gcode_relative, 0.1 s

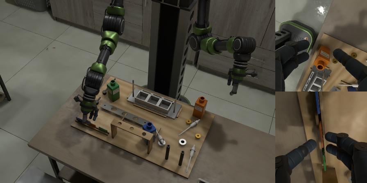R 708 -78 80, 0 -1 -100, -100 0 0, 14, tips 0 -16 146, 12 15 147, -12 15 147. L 329 503 253, -13 -4 -99, 94 31 -14, 40, tips 0 29 145, 12 -28 147, -12 -28 147. Base. Camera 1435 557 1298, -61 -31 -73, -46 89 1

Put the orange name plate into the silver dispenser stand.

T1 G91 G1 X0.0 Y0.0 Z0.0 A0.0 B0.0 C0.0 S14.7
T2 G91 G1 X0.0 Y0.0 Z0.0 A0.0 B0.0 C0.0 S39.9
